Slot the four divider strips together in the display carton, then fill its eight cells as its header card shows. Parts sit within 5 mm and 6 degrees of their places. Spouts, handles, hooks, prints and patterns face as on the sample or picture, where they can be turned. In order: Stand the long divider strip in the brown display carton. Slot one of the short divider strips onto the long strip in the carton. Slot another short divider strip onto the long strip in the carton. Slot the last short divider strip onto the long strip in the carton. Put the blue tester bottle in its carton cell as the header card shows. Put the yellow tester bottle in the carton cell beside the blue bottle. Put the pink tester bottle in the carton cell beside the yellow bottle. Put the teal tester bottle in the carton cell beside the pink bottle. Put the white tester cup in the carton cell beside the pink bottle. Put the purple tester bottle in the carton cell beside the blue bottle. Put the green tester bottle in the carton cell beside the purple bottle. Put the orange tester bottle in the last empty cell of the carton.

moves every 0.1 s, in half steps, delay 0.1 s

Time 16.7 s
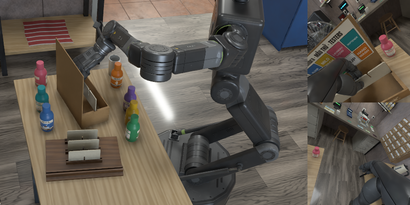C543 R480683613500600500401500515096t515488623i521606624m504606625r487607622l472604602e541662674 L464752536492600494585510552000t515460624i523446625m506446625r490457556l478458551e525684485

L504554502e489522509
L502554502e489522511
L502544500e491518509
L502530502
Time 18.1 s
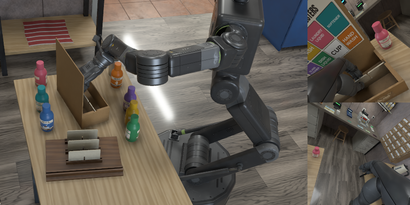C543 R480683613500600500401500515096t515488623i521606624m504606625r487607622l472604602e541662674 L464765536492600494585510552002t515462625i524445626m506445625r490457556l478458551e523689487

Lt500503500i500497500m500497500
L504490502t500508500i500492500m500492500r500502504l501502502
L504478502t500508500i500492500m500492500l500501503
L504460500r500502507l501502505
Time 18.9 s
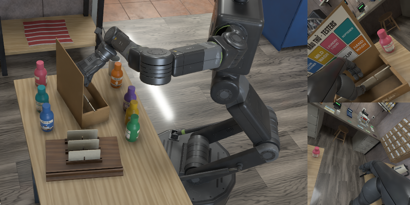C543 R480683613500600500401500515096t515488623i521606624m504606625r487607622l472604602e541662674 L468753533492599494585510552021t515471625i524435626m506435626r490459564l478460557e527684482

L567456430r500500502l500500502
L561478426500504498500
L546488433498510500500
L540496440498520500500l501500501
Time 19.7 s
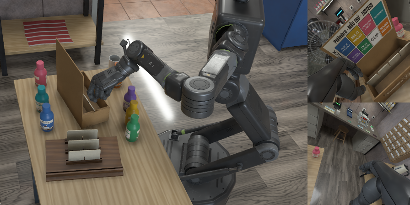C543 R480683613500600500401500515096t515488623i521606624m504606625r487607622l472604602e541661675 L486748508490599494595512529021t515471625i524435626m506435626r490459566l479460560e561690455

L529500456496542500500e604550467
L524496461496542502500e600548478
L520496463496542502500e589546486
L516494467496542502500e577536491
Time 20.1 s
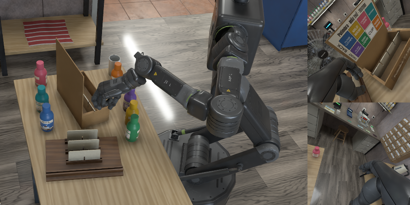C543 R480683613500600500401500515096t515488623i521606624m504606625r487607622l472604602e541662675 L490748500487599495599513502021t515471625i524435626m506435626r490459566l479460560e580699450

L514496471496544502500
L510496475496542502500
L506496476496542502500
L501496478496542502500
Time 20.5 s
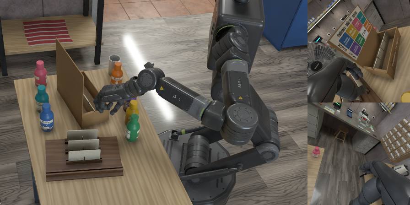C543 R480683613500600500401500515096t515488623i521606624m504606625r487607622l472604602e541662675 L492748495485599496596513475021t515471625i524435626m506435626r490459566l479460560e589704450

L497498480496542502500
L493500484494544502500
L489500483494544502500
L485502485496544502500
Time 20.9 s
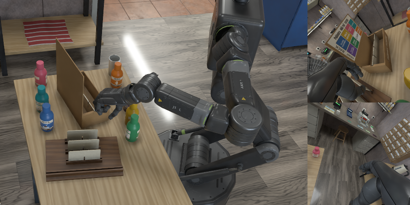C543 R480683613500600500401500515096t515488623i521606624m504606625r487607622l472604602e541662675 L491748492484599498587513452021t515471625i524435626m506435626r490459566l479460560e591704450

L481504487496542502500
L479508489496542502500
L475508488496544502500
L473510488496542502500
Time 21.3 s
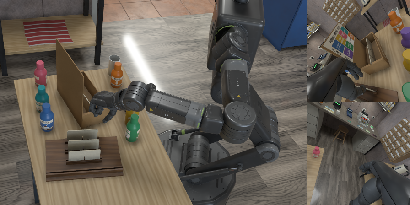C543 R480683613500600500401500515096t515488623i521606624m504606625r487607622l472604602e541662675 L486749488482598500568512427021t515471625i524435626m506435626r490459566l479460560e584701450

L471512488496542502500
L469516488496542502500
L467516488496544502500
L465516488496542504500
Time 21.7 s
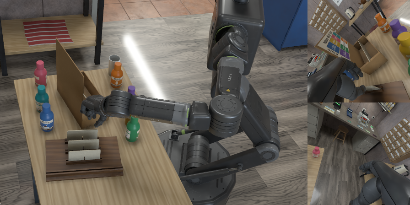C543 R480683613500600500401500515096t515488623i521606624m504606625r487607622l472604602e541662675 L481752486482598503548511413021t515471625i524435626m506435626r490459566l479460560e576697451

L465518490496540504500
L469518490496536502500
L474514494496528502500
L484506497498518502500
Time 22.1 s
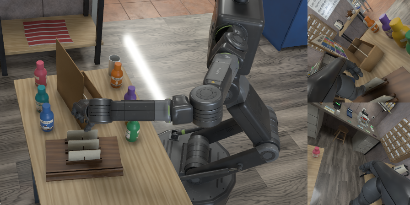C543 R480683613500600500401500515096t515488623i521606624m504606625r487607622l472604602e541662675 L474756484482598505523510403021t515471625i524435626m506435626r490459566l479460560e559692456

L494502500498508502500
hold
hold
L504496502500500500500
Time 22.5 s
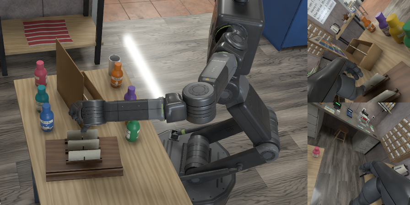C543 R480683613500600500401500515096t515488623i521606624m504606625r487607622l472604602e541662675 L472757484481598505519509402021t515471625i524435626m506435626r490459566l479460560e557692457

L502498502t500496500i500504500m500503500
L502510502t500494500i500506500m500506500
L502522502t500494500i500506500
L504530502t500494500i500507500m500506500
L502530502t500495500i500507500m500506500
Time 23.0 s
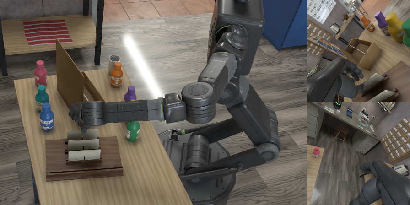C543 R480683613500600500401500515096t515488623i521606624m504606625r487607622l472604602e541662675 L473760484481598506519509402009t515465625i524441626m506440626r490459566l479460560e556693458

L502520502t500495500i500507500m500506500
Lt500494499i500505499m500506499
Lt500497499m500501499
Lt501492497i499504498m500502498r500500499l500500499
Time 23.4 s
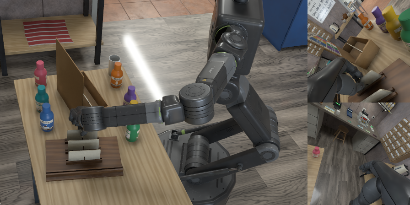C543 R480683613500600500401500515096t515488623i521606624m504606625r487607622l472604602e541662675 L473763484481598506519509402000t515462625i524447626m506446626r490459566l479460560e556694458

Lt501488495i498506497m500504497r500500497l500500497
hold
Li498507497m499505498r500500497
Lm499505498r500500497l501499498
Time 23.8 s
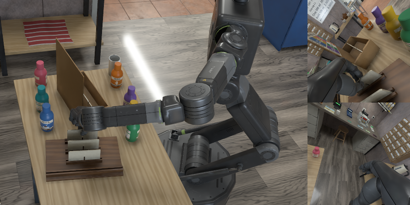C543 R480683613500600500401500515096t515488623i521606624m504606625r487607622l472604602e541662675 L473763484481598505519509402000t515460624i524447626m507446625r490459563l479460557e556694458

L502490502l501499498
L502482502t502489497r500500497l501499498
L504464502l500500498
L510448505r500499497l500500498
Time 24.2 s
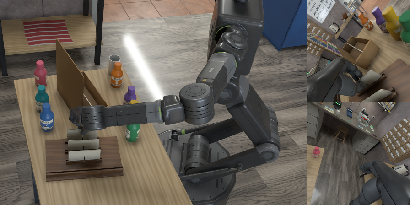C543 R480683613500600500401500515096t515488623i521606624m504606625r487607622l472604602e541662675 L473762484481598505519509402000t515460624i524447625m506446625r490459560l479459554e556693457

L527430516500498500500
L548420529500494500500t502489496r500499498l500500498
L567420548500490500500
L572428563500488500500r499499498l500499498
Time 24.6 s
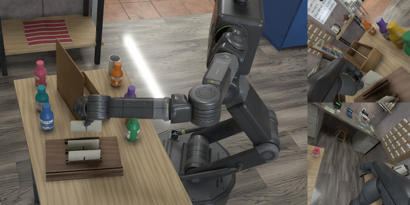C543 R480683613500600500401500515096t515488623i521606624m504606625r487607622l472604602e541662675 L478749487481598505521509403000t515460624i524447625m506446625r490459557l479459552e567694453

L557448576500486500500
L533468584500482498500
L500490596500476498500
L471502604502472498500
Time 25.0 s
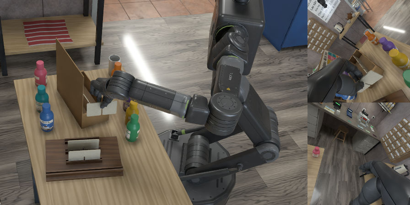C543 R480683613500600500401500515096t515488623i521606624m504606625r487607622l472604602e541662675 L488741501481598502531508405000t515460624i524447625m506446625r490458556l478458551e573695452

L450514599502470500500
L443518585502474500500
L452516561500480500500
Re500498498 L466512538500486500500e457480517
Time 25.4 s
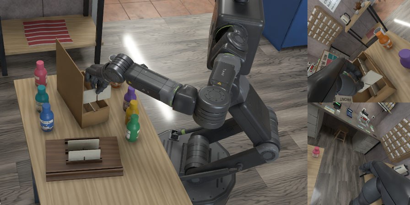C543 R480683613500600500401500515096t515488623i521606624m504606625r487607622l472604602e541662675 L478743518481598500547509412000t515460624i524447625m506446625r490458556l478458551e560691456

L483506517
hold
hold
hold
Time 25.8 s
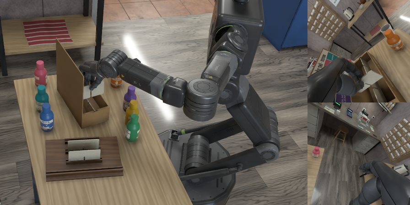C543 R480683613500600500401500515096t515488623i521606624m504606625r487607622l472604602e541662674 L475745522481598499552509415000t515460624i524447625m506446625r490458556l478458551e558689457

hold
L500500498500498504500t502484494i498509497m500507497r500499500
L498504496500496506500
L498506494500496506500t502483493m499508496
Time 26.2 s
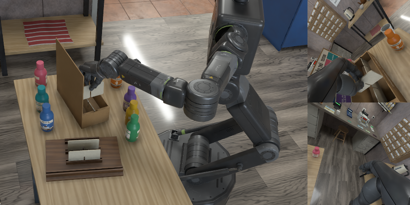C543 R480683613500600500401500515096t515488623i521606624m504606625r487607622l472604602e541662675 L474745521479598498552510415000t515460624i524448626m507446625r490457556l478458551e558690457

L498506494502496506500
L500508496
L502514498
L502518500
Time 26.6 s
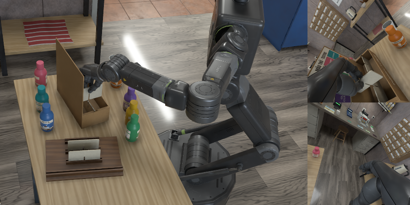C543 R480683613500600500401500515096t515488623i521606624m504606625r487607622l472604602e541662675 L474747520477597499553512416000t515460624i524447626m505446625r490457556l478458551e559691456

L502522502
L502528502
L502532502
L502534502
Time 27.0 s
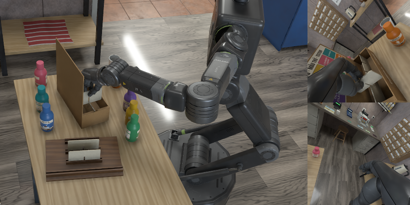C543 R480683613500600500401500515096t515488623i521606624m504606625r487607622l472604602e541662675 L474752520477597499553512416000t514460624i524447626m505446625r490457556l478458551e559692456

L502532502
L504528502
L504522500
L504514500
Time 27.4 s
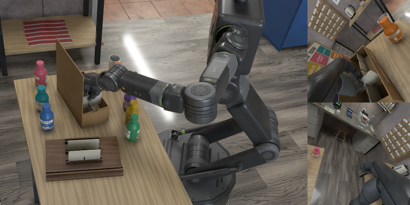C543 R480683613500600500401500515096t515488623i521606624m504606625r487607622l472604602e541662674 L474757520477597499554512416000t514460624i524448626m505446625r490457556l478458551e558692457

hold
hold
L502502502
Li497510496
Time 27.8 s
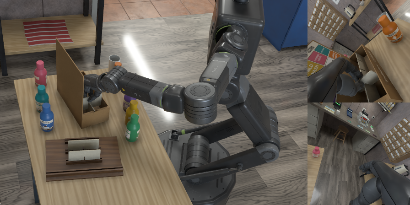C543 R480683613500600500401500515096t515488623i521606624m504606625r487607622l472604602e541662674 L474758520477597499554512416000t514460624i524448626m505447625r490457556l478458551e558693457

L502500502t501492497i499505498m500504498
L502496502t501500500i501500500m500501500
Lt500501500i500499500m500499500
Lt500501500i500498500m500498500
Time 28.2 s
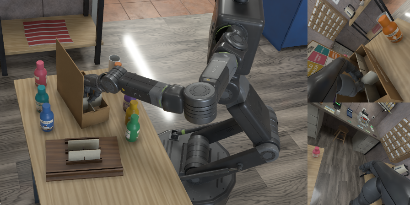C543 R480683613500600500401500515096t515488623i521606624m504606625r487607622l472604602e541662674 L474758520477597499554512416001t515462624i524447626m505446625r490457556l478458551e557693457

Lt500501500i500498500m500497500
Lt500502500i500497500m500497500
L508496504t500506500i500493500m500495500r500501504l500501503
L515496509500502498500t500505500
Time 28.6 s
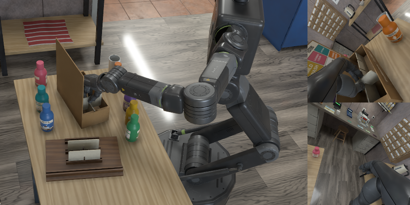C543 R480683613500600500401500515096t515488623i521606624m504606625r487607622l472604602e541662675 L474758520477597499553512416007t514464624i524443626m505442625r490457557l478459551e558693457

L523496513498504496500m501497500r500502507l501502506
L527494518498504494500t501501500l500501503
L523494515498502494500r500499503l500500503
Lr500500502l500500502
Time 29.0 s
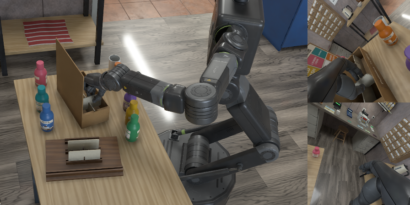C543 R480683613500600500401500515096t515488623i521606624m504606625r487607622l472604602e541662675 L478758523480598499552509415013t515468624i524439626m506439625r490459563l478460556e558693457

Lr500500502
hold
Ll501500501
Lt500498500i500504499m500502500r500501501l501501502
Lt500495500i500506499m500505500
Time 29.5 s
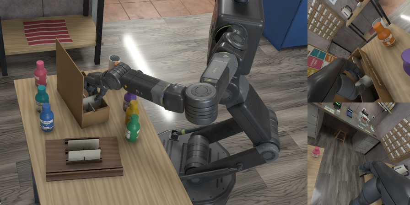C543 R480683613500600500401500515096t515488623i521606624m504606625r487607622l472604602e541662675 L479758523481598499552509415013t515467624i524439626m506439625r490459565l479461559e558693457

Ll500500501
Lt500496500i500504500m500505500
Lt500496500i500504500m500505500
Lt500496500i500504500m500505500
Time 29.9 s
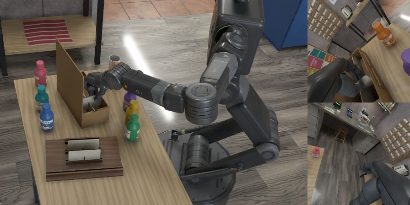C543 R480683613500600500401500515096t515488623i521606624m504606625r487607622l472604602e541662675 L479758523481598499552509415002t515462624i524446625m506445625r490460566l479461560e558693457

Lt500499500m500501500
Lt501492497i498502499m500503498r500500499l500500499
L502500502t502484493i498505497m499507495r500500497l501500497
L502508502t502479491i497508496m499510494
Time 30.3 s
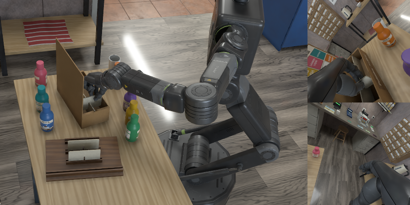C543 R480683613500600500401500515096t515488623i521606624m504606625r487607622l472604602e541662675 L479758523481598499552509415000t515460624i524446625m507447625r490460565l479461559e558693457

L502518502500502500500t502481492i498509496m499509495r500500497l501499497
L502526500i498510496r500500497l501500497
L502532500500500498500
L502532500r500500497l500500498
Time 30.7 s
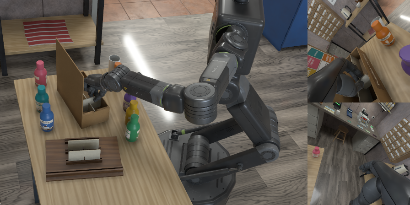C543 R480683613500600500401500515096t515488623i521606624m504606625r487607622l472604602e541662674 L479761523481598499552509415000t516460623i524447625m506447624r490460561l479461555e557693457

L502526500
L502518500r500499497l500500498
hold
L504510500500500498500r500499498l500499498
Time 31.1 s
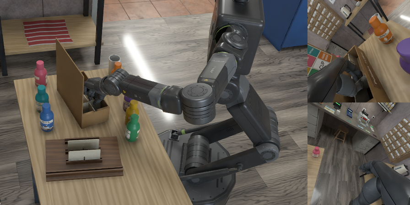C543 R480683613500600500401500515096t515488623i521606624m504606625r487607622l472604602e541662674 L479764523481598499552509415000t515460623i524447625m506447624r490460558l479460553e556694457

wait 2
Lr499499499l500499499
hold
L504506500500506500500
L504502498500514500500r500498499
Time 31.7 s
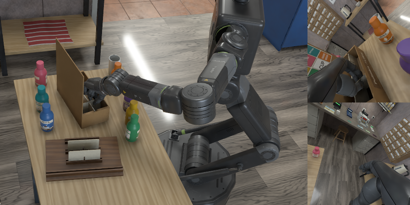C543 R480683613500600500401500515096t515488623i521606624m504606625r487607622l472604602e541662674 L479764523481598499552509415000t515460623i524447625m506447624r490458556l478459551e556694457

L504500498500518500500
hold
hold
hold
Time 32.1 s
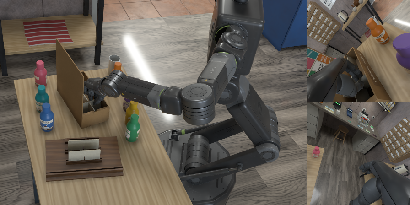C543 R480683613500600500401500515096t515488623i521606624m504606625r487607622l472604602e541662674 L479764523481598501544510411000t516460624i524446625m506448624r490457556l478459551e556694457

L502498502t500486495i498508497m499506497
L502496502t500495498i499503499m500502499
Lt500501500i500499500m500499500
Lt500501500i500499500m500499500
Lt500501500i500498500m500498500
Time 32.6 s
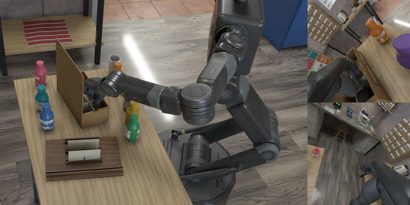C543 R480683613500600500401500515096t515488623i521606624m504606625r487607622l472604602e541662675 L479764523482598501544509411001t516462624i524445625m506446625r490457556l478459551e556694457

L502496500t500502500i500498500m500498500
L502484500t500506500i500494500m500493500r500501501l500501501e502492498
L502470500t500509500i500492500m500491500r500501502l501502503e506488496
L506458496t500507500i500493500r500502506l501502505
L513452485500502500500r500501504
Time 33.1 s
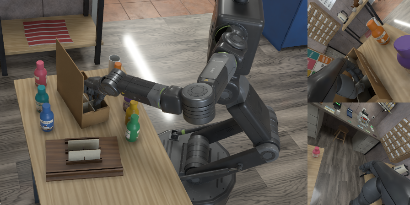C543 R480683613500600500401500515096t515488623i521606624m504606625r487607622l472604602e541662675 L479761522481598501544509411015t516468624i524438625m506438625r490458557l478460553e557693457

L526448462500506500500r500503504
L538448436500508500500m500499500r500501505l500500502
L544454413500512500500
L538462400498514500500l500500502
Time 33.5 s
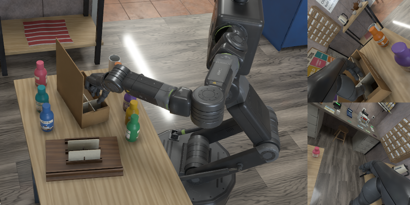C543 R480683613500600500401500515096t515488623i521606624m504606625r487607622l472604602e541662674 L484752514481598502541509409020t516471624i524436625m506436625r490460564l479461557e569695453

L521480395498516500500l500500502
L501498394498518500500r500500501
L477516394498518500500
L458524397498518500500l501500501
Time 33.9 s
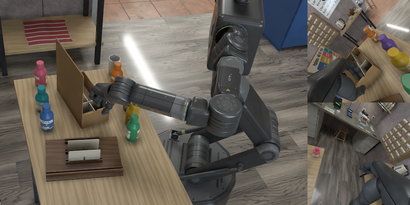C543 R480683613500600500401500515096t515488623i521606624m504606625r487607622l472604602e541662675 L487749494481598503531509405020t516471624i524436625m506435625r490460566l478461559e574696451

L448530405498516500500
L449530417498514502500e426484521
L460524439498512502500e436486522
L474516462
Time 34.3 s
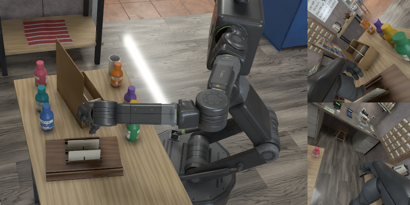C543 R480683613500600500401500515096t515488623i521606624m504606625r487607622l472604602e541662675 L477755476482598505521509403020t516471624i524436625m506435625r490460566l479461560e561694455

L489508483
hold
hold
hold
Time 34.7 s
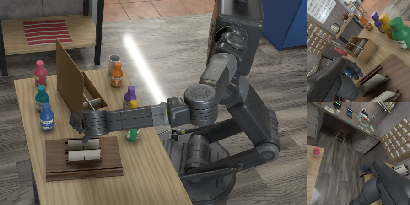C543 R480683613500600500401500515096t515488623i521606624m504606625r487607622l472604602e541662675 L475757473481598505519509402020t516471624i524436625m506435625r490460566l479461560e558694456

hold
L502510502t499497500i500504500m500504500
L502522502
L502532500500502500500t500497500i500504500
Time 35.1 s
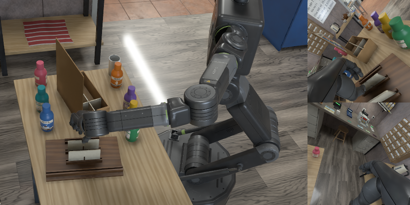C543 R480683613500600500401500515096t515488623i521606624m504606625r487607622l472604602e541662675 L475759473481598505519508402015t515469624i524438625m506438625r490460566l479461560e558694457

L502530502t500497500i500505500m500504500
L502518502
L502506502t500497500i500505500m500504500
Lt500497500i500505500m500504500
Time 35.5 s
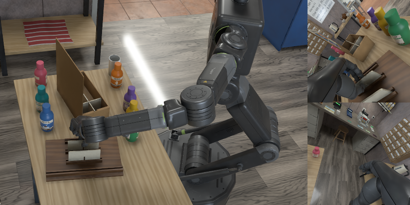C543 R480683613500600500401500515096t515488623i521606624m504606625r487607622l472604602e541662675 L474763473481598505518509402008t515466624i524443625m506442625r490460566l479461560e557695457

Li500505500m500504500
Lt500497501i500505500m500504501
Lt500497501m500504501
Lt500499500i499501500m500502500
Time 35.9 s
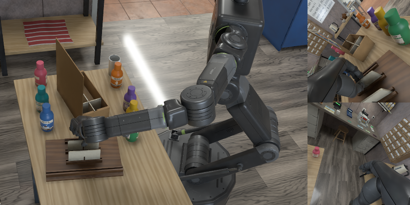C543 R480683613500600500401500515096t515488623i521606624m504606625r487607622l472604602e541662675 L474763473481598505518509402001t515463625i525448626m506447626r490460566l479461560e557695457

Lt500496498i499503499m500501499r500500499
L502492502t501491497i498505498m500502498r500500497l500500498
L502486502t501489495i498506497m499504497
L504470502t501490496r500500497l501500497
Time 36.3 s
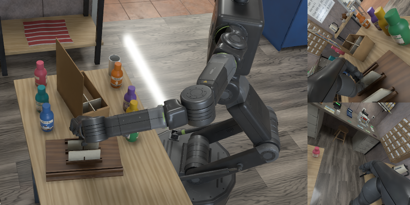C543 R480683613500600500401500515096t515488623i521606624m504606625r487607622l472604602e541662675 L474762473481598505518509402000t515462624i524449626m506448625r490460564l479461558e557695457

L506460504500498500500t501489497i498507498m500505498r500500497
L515456521500496500500i499507498r500500497l501499497
L527460542500492500500r500500497
L542460567500488500500r500500497l500500498
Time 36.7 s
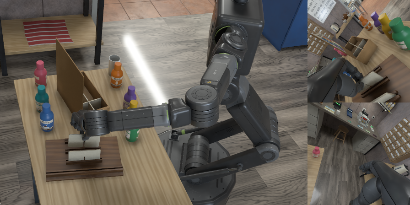C543 R480683613500600500401500515096t515488623i521606624m504606625r487607622l472604602e541662675 L477756476481598505521508403000t515462624i524450626m507448625r490460561l479460555e562694455

L549456583500486500500t502488496r500499497l500500498
L552452597500486500500
L546452603500486500500
L533458606502488500500r499499498l500499498
